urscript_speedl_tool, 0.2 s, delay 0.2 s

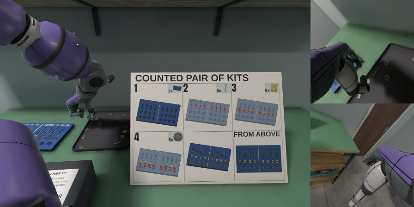R 425 130 -230, 12 98 12, 69 -17 70, 96, tips 15 -12 123, 21 106 124, 4 106 125, -13 107 122. L -280 320 498, 2 100 -1, 93 -2 -37, 13, tips 18 -27 106, 18 -67 108, 7 -43 74, -10 -40 66. Base. Head 45 27. Camera 369, 0 45 89, 100 0 0

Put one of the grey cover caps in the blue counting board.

speedl(in_tool([0.000, 0.000, 0.000, 0.00, 0.00, 0.00]), a=5) # right
rq_move(0) # right
set_thumb([0.000, 0.000, 0.000]) # right
set_index([0.000, 0.000, 0.000]) # right
set_middle([0.000, 0.000, 0.000]) # right
set_ring([0.000, 0.000, 0.000]) # right
speedl(in_tool([0.082, 0.015, 0.000, 0.02, -0.02, 1.51]), a=5) # left
rq_move(221) # left
set_thumb([0.000, 0.000, 0.000]) # left
set_index([0.000, 0.000, 0.000]) # left
set_middle([0.000, 0.000, 0.000]) # left
set_ring([0.000, 0.000, 0.000]) # left
set_base([0.000, 0.000, 0.00])
set_head([0.00, 0.00])
